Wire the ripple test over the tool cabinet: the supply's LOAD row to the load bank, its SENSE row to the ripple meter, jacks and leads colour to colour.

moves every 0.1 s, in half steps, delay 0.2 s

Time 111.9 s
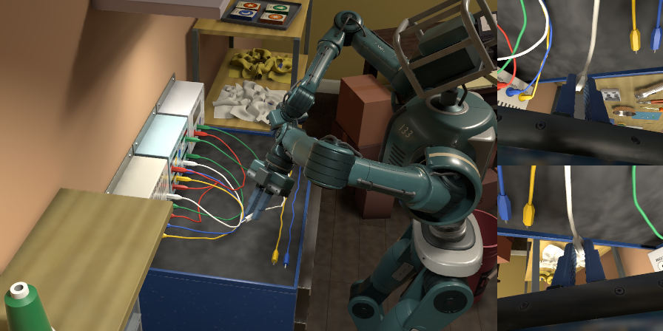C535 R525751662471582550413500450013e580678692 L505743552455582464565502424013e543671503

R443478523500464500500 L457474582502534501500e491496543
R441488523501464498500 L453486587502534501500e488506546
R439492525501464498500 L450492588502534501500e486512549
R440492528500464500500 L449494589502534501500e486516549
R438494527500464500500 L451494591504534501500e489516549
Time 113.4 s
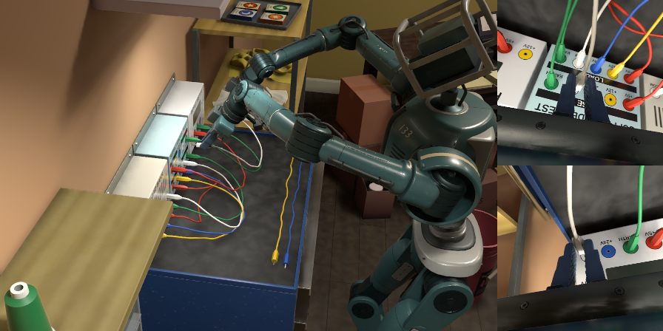C535 R484748678444582510482500402013e583686698 L473738615444582514485507401013e537684540

R497504500500498500500 L494506501
hold
R500500500 L500500500
hold
hold
R493498500500502503500 L497500498
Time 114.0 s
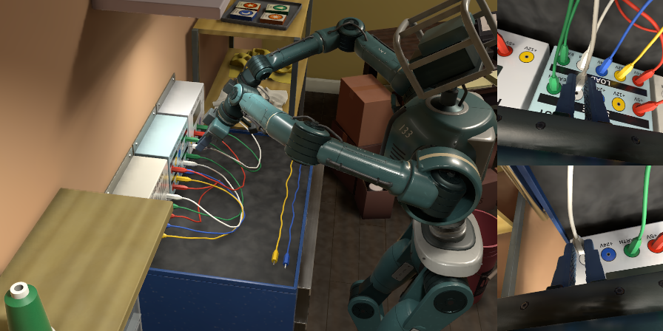C535 R483749678444582509484500401013e582687697 L471739616444582515483507402013e537686541

R487496498502502504500 L491502496501500498500
R486498499 L487502498
R486500502 L486500502
R486500502 L488500503
R486500502 L486500502
R483500503 L483500503
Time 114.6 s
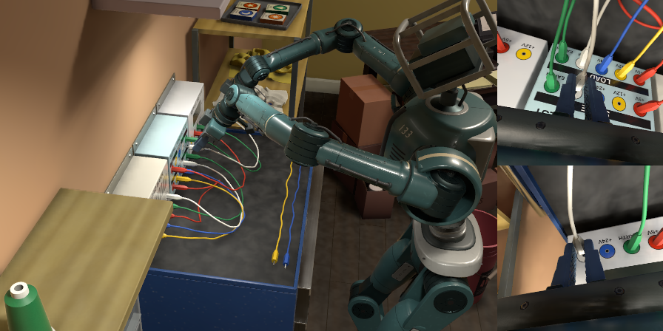C535 R480749678442581510483500402013e580687696 L468740615445582516483507402013e537687543

R480500503 L480500503
R479500505499500504500 L477500501500500503500
R476500505500500507500 L474502498501498506500
R472500504502500507500 L470504498
R469500505502500507500 L470504498501498506500
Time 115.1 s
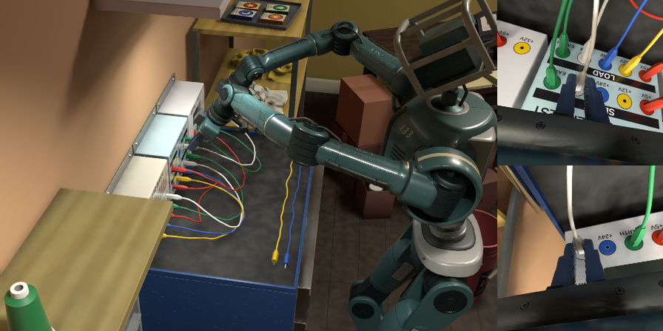C535 R476749679442581510483500401013e577689694 L464740616445582516483507402013e537690546

R468500506 L468504496
R476502505 L470504498
R490500503500500503500e503488500 L481502499500498503500
R503500500498500499500e506490505 L493500500500500503500
R507498498e508492506 L498500499502500501500
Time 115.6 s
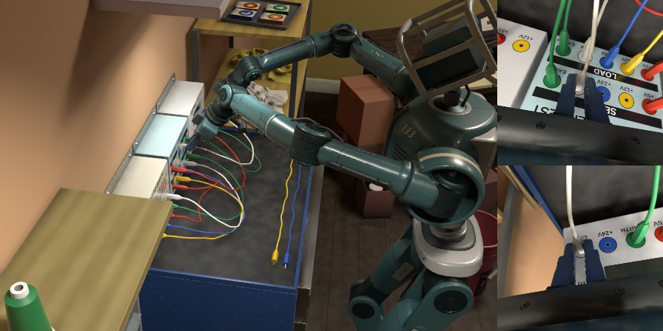C535 R474749679441580511483500402013e576689692 L464740616445582516483507402013e537690547

R510498497500500497500e506496505 L501500498
R510498497 L501500498
hold
hold
R510500497500500497510 L501500498500500500510
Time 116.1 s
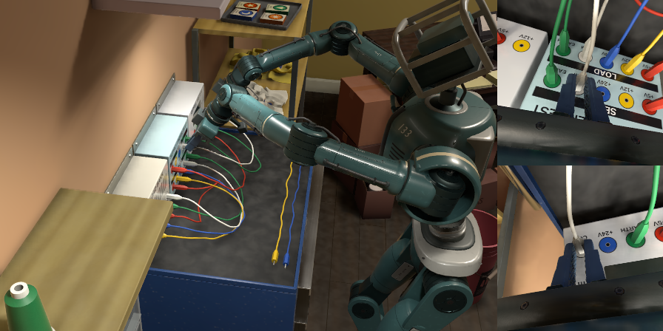C535 R474749679441580510483500401013e577688693 L464740616445582516483508402013e537689545

R510498497500500497507
hold
hold
hold
hold
